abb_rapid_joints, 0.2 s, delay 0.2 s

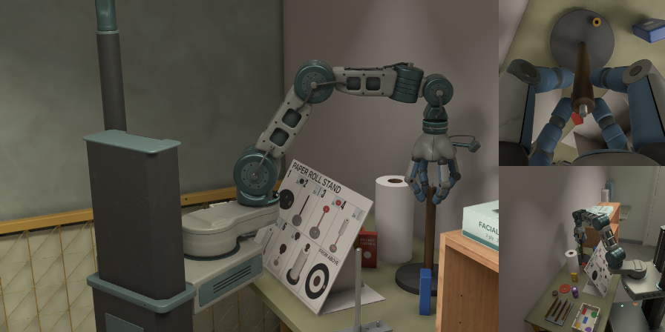R joints 11 47 25 76 0 78 161, 449 -399 238, 0 0 -100, -77 63 0, 33, tips 0 -26 157, 26 0 157, 0 26 157, -26 0 157. Torso joints 589. Base. Camera -1121 -1092 808, 75 60 -28, 62 -78 -3
MoveAbsJ [10.9,47.5,25.3,76.4,0.2,78.4,160.8], vmax, fine, tool0;
g_MoveTo 33.1;
Set_thumb [0.0,-25.8,156.9];
Set_index [25.8,0.0,157.2];
Set_middle [0.0,26.3,156.9];
Set_ring [-25.8,0.0,157.0];
Set_torso [588.9];
Set_base [0.0,0.0,0.0];

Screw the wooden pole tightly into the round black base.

MoveAbsJ [14.2,43.2,23.5,78.7,0.5,77.9,122.8], vmax, fine, tool0;
g_MoveTo 33.3;
Set_thumb [0.0,-26.4,156.9];
Set_index [27.0,0.0,157.3];
Set_middle [0.0,26.3,157.3];
Set_ring [-26.7,0.0,157.0];
